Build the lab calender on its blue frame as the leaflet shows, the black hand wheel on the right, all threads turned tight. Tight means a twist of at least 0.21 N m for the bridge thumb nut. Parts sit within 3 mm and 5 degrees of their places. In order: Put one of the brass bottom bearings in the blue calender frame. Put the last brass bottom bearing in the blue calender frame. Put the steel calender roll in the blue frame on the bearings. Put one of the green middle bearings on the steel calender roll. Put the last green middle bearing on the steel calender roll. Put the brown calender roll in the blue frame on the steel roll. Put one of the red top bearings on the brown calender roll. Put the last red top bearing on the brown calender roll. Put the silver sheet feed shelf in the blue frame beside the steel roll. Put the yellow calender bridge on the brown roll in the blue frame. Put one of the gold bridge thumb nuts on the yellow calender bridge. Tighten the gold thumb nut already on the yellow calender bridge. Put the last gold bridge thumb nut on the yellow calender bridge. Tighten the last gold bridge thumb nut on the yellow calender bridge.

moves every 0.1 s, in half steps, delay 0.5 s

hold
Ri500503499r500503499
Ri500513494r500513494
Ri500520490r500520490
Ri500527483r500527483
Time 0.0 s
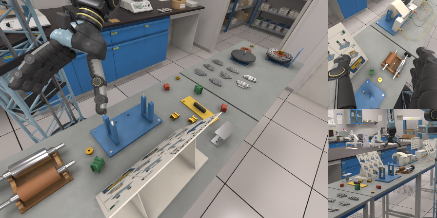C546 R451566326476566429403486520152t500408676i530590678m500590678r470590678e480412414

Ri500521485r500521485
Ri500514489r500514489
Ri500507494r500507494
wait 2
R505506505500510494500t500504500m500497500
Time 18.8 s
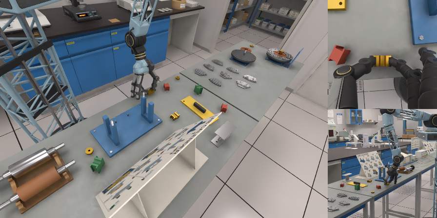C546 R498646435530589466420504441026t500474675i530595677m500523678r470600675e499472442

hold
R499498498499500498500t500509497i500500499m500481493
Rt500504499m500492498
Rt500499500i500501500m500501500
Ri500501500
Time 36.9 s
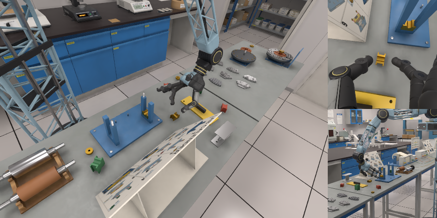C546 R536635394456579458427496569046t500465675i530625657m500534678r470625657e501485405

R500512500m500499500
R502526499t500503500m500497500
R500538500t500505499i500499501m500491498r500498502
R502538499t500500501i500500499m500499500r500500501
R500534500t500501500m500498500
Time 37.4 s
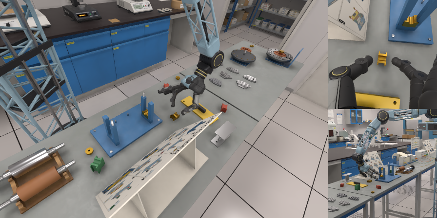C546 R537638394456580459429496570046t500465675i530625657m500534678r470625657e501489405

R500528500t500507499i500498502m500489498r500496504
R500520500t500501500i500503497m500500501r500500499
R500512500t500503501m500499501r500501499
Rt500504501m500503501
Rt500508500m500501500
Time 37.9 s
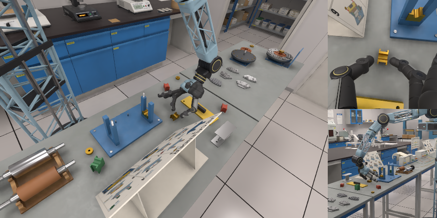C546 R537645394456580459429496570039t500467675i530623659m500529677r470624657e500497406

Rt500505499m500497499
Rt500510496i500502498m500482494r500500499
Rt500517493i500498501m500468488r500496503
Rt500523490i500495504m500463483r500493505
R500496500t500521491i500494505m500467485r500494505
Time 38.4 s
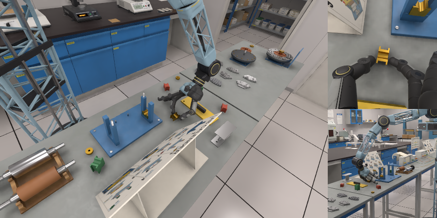C546 R537649394456580459429496570031t500472676i530621661m500526678r470622660e499502407

R500482500t500520492i500495503m500469486r500496503
R498464499t500519493i500497502m500471487r500498501
R495442497t500518493i500497502m500472488r500498501
R493424496t500517494i500494504m500473489r500497502e509416485
R488406495i500495503r500495503e506396484
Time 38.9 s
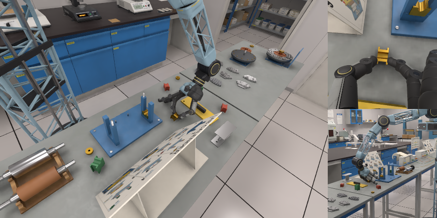C546 R537649394456580459429497570021t500476675i530614666m500521677r470612667e499501406

R481396490500498500500m500474489
R472392487500492500500i500498501
R460394481501484502500t500516494i500497501r500497501
R451398478501472502500
R444404475499462502500i500497502r500496502e479372507
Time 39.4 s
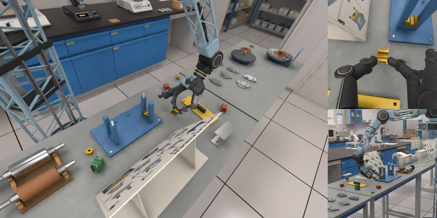C546 R536636393456580459428497570021t500476675i530607671m500521677r470608670e501489404

R435414471499454502500i500495502r500495502e474376519
R427424467499448502500e470384520
R420434461499446502500i500498501m500475489r500496502e469394523
R416446456499448502500i500497501r500497501e470410526
R415460458499450502500
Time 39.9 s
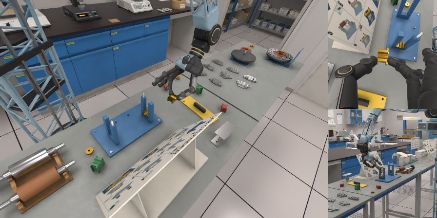C546 R527609388464581453418497558021t500476675i530602673m500521677r470602673e499456400

R418470461499452502500e479442540
R422480462499458502500e487462536
R431488466499462502500
R435496465499466502500e493494473
R435500465498466501500e493506442
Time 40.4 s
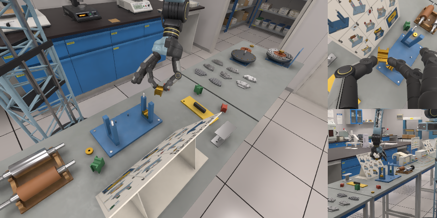C546 R508592378489580441401497515021t500476675i530596676m500521677r470595676e491427405

R435506463500464500500
R433512464500462500500
R433518464500460500500
R429528465500458500500
R428534461500456500500
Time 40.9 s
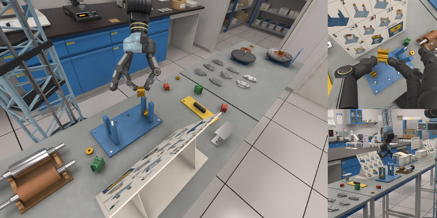C546 R490589369509579440402496480021t500476675i530594676m500521677r470594676e488418409

R430542462499458498500
R438548468499462498500e505600422
R452552475500468500500
R467550484498476501500
R481544489
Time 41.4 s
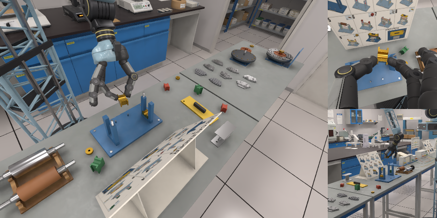C546 R473593360529580447415496447021t500476675i530594676m500521677r470594676e487426389

R490536494499494498500
R498524499500498500500
R498516501
hold
R500502500
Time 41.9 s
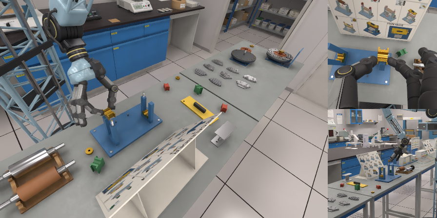C546 R461606354543580457433496425021t500476675i530594676m500521677r470595676e488449370

hold
hold
hold
R499500502498502499500
R499502502495504495500
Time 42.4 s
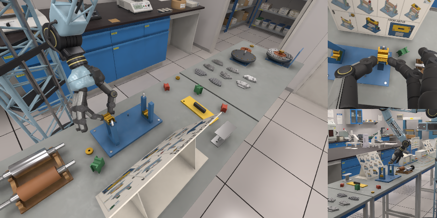C546 R460611353543579458434496425021t500476675i530594676m500521677r470594676e488457368

R499504504492506494500
R499506504492504494500
R499508504495504497500
R499510502
R500510500
R500510500e501516504
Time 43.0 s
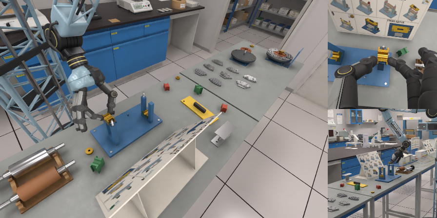C546 R460611353544578455433495426021t500476675i530594676m500521677r470595676e489458368

R500508500e501512502
R500506500e501510504
R500504500
hold
hold
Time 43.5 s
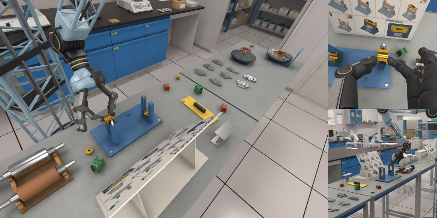C546 R460613354544576452431494428021t500476675i530594676m500521677r470594676e490464369

hold
R498514501
R498532501
R500548500
R500554500
R500556500
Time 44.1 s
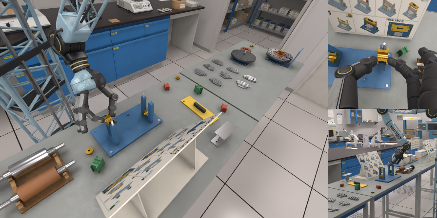C546 R460615354544576452431494428021t500476675i530594676m500521677r470595676e490466370

R498556501e502558506
R500554500
R501548502
R501538502
R498526501t500512496m500480492
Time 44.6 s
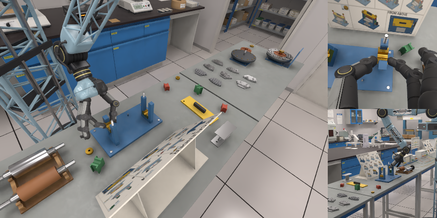C546 R460625354544576452431494428021t500476675i530594676m500521677r470594676e490474369

R500516500t500504499m500493498
R500508500t500499500m500501500
hold
Rt500499500
Rt500499500m500500499
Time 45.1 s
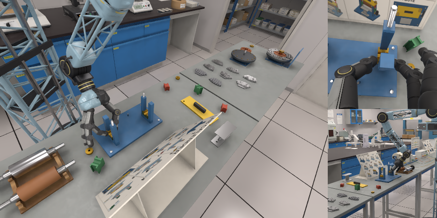C546 R460637354544576452431494428021t500476675i530594676m500521677r470594676e490487369

Rt500497500m500502500
Rt500496500m500503500
hold
R498498501i500513494m500503500r500513494
R492488508i500520489r500517491
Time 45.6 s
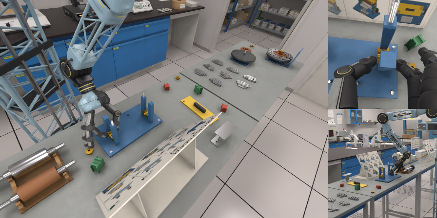C546 R460639354544576452431494428026t500475675i530594676m500524678r470595676e490489369

R485478514t500499501i500519489r500517490
R481468522i500515490m500501501r500516489
R479464522i500512491r500514490e504488509
R481466522t500499500r500510492e507486511
R484470519i500505496e504490509
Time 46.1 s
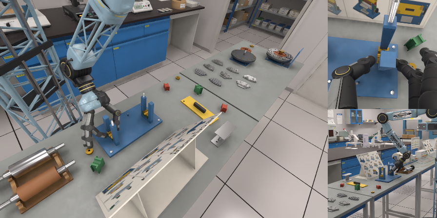C546 R460639354544576452431494428033t500471675i530601673m500527677r470602673e490489369

R487478514r500502498
R490486509r500503497
R495494503i500502498
R498498501
hold
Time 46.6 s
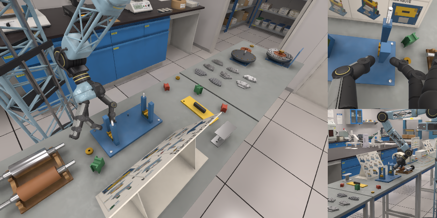C546 R455630359544576452431494428036t500470676i530623659m500529678r470623659e491486370

hold
Rt500497501i500501499m500503501r500502498
Rt500484505i500494505m500518504r500495504
Rt500460506i500481513m500534504r500486510
Rt500445500i500479514m500550500r500478514
Rt500454495i500477511m500545495r500482510
Ri500488505m500528495
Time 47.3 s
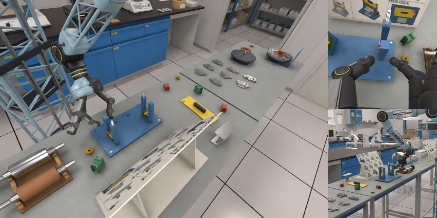C546 R453628361544576452431494428036t500469676i530623659m500529678r470622659e491485371

Rt500487496m500512497
Rt500494498i500499500m500504499r500496501
hold
R491496498500496500500t500502499i500496500m500497500r500493501
R475490492503490503500t500506500i500493500m500493500r500491501
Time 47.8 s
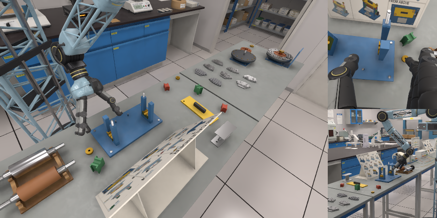C546 R453628361544576452431494428135t500420680i530597677m500578681r470598676e491485371

R456484482504482509500t500509500i500491500m500490500r500490500
R444482473504472514500t500510499i500490499m500490499r500490499e496500491
R436484467505464517500t500509499i500490499m500490499r500490499e499504498
R432486462504458522500t500508500i500490500m500490500r500490500e501508502
R429488456502456524500t500507500i500490500m500490500r500490500e501512502
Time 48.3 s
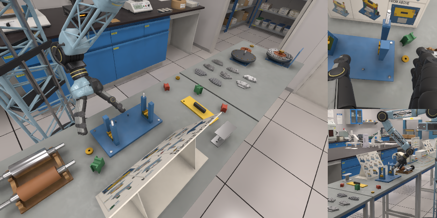C546 R453628361545576452432494427152t500408676i530589679m500589678r470590678e491485371

R428490453500456525500t500507500i500489500m500490500r500489500e502522508
R430492452498454525500t500507500i500489500m500489500r500489500e503528510
R432494454494454526500t500508500i500489500m500489500r500489500e502536514
R432496454492454525500t500508500i500489500m500489500r500489500e500548516
R432498452491456523500t500509500i500489500m500489500r500489500e501558520
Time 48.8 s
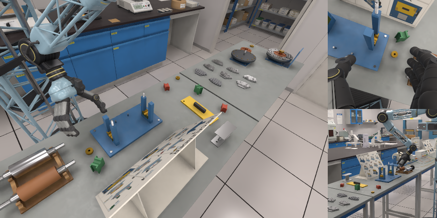C546 R439624354545583467454490412127t500422676i530573678m500573678r470573678e490486369

R432500452490456523500t500510500i500489500m500488500r500489500e495568522
R434502451487456522500t500510500i500495500m500495500r500495500e491574521
R434504451485454521500t500510500i500495500m500495500r500495500e487582520
R434508451482454519500t500510500i500496500m500497500r500496500e480588518
R436512453482456517500t500510500m500497500e475588515
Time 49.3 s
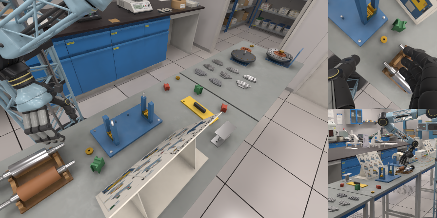C546 R421622343536591482496482402101t500432676i530556678m500557678r470557678e490494371

R443518455481460515500t500501500e470578506
R453522461482466511500t500506499i500495500m500495500r500495500e472546480
R465522468486474508500t500502500i500499500m500499500r500499500e475514461
R477518475491484504500i500499500m500499500r500499500e483492457
R488516485495492503500t500502500i500502500m500502500r500502500e490486468
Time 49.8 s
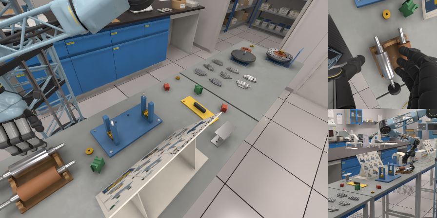C546 R403623330525595484540475412077t500446676i530546678m500546678r470546678e487514376

R496510493497496503500m500501500e494486479
R498504499
hold
hold
hold
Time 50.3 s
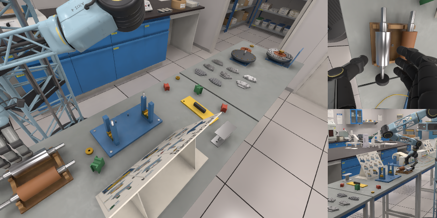C546 R392628320522595479564470430068t500452676i530542678m500543678r470543678e480524370

R505512497502500501500t500504500i500497500m500497500r500497500
R511524493505500505500t500503500i500498500m500498500r500498500
R516536490508498506500t500510498i500494499m500495499r500495499
R516538490508498508500t500502500i500498500m500498500r500498500e504508515
R512540491506500507500t500507499i500496500m500496500r500496500e502512514
R508536492t500498500i500501500m500501500r500500501e498512509
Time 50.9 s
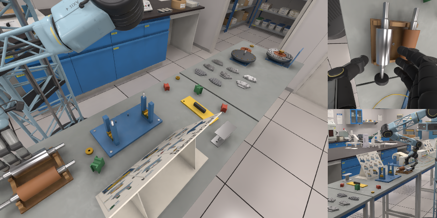C546 R391629319521595478566470431067t500453676i530544678m500544678r470544678e480523367

R507532494t500498500i500501500m500501500r500501500e497512503
R505526497t500501500i500498500m500499500r500499500
R503518497t500505501i500494500m500494500r500494500e498498492
R501510498t500509500i500491500m500491500r500491500e495488483
Rt500510500i500490500m500489500r500489500e498486486
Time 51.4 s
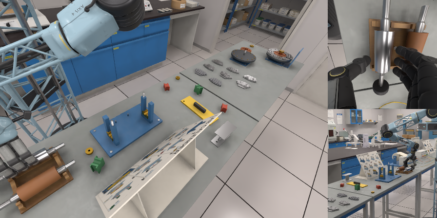C546 R394638317517597484568477430057t500459675i530539678m500539678r470540678e480524370

Rt500505499i500497500m500498500r500498500
Rt500513496i500494498m500495498r500495498
Rt500523492i500489497m500490497r500490497
Rt500524492i500488497m500488497r500488497
Rt500525492i500485497m500486497r500486497
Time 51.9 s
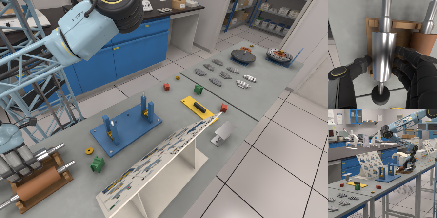C546 R396644316516597484568477430048t500463676i530535678m500535678r470535678e479525368

hold
hold
Ri500486496
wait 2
R501484502
R501470502
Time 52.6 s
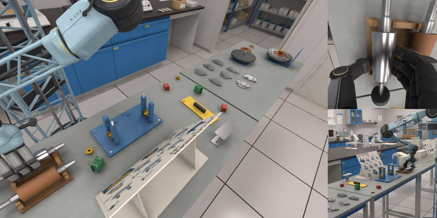C546 R396644316516597484568477430042t500467675i530532678m500532678r470532678e479524368

R505454505
R513442509e521464511
R525426516498500499500e531454525
R535424524497500497500
R547426531497500497500
R555434535497500495500
R563436537495500495500e538440560
R566442541495500495500
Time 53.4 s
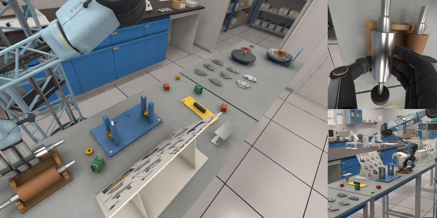C546 R397638317516597484568477430042t500466676i530532678m500531678r470531678e481519368

R567444543495500495500
R569448542494500493500
R569452542494500493500e529432573
R571454544495500495500e525432582
R572456545497498495500e524432585
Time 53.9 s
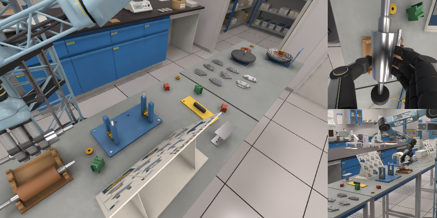C546 R409621324519596480567472431042t500466676i530531678m500531678r470531678e491505379

R572460547497498495500e518432586
R572464547494500493500e514430585
R576466546494500493500e509430591
R576472546495500495500e503434592
R576476546495500495500e497440592
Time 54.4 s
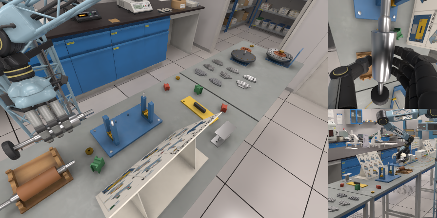C546 R427610335524594475565466432042t500466676i530531678m500531678r470531678e500488399

R577482548495500495500e493444591
R577484550494500493500e490448589
R577492548494500493500e488460588
R574500547495500495500e484470583
R569510542497498495500e487482571
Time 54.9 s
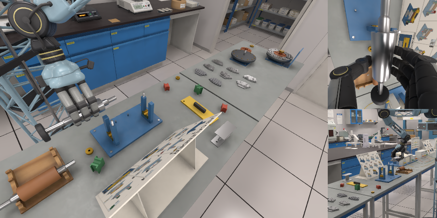C546 R447603346528591471564459434042t500465676i530531678m500531678r470531678e503472421

R559518538497500495500e488496559
R543526530497500497500e491512546
R530530521e494522533
R514530513e497528519
R507522504499500498500e500524506
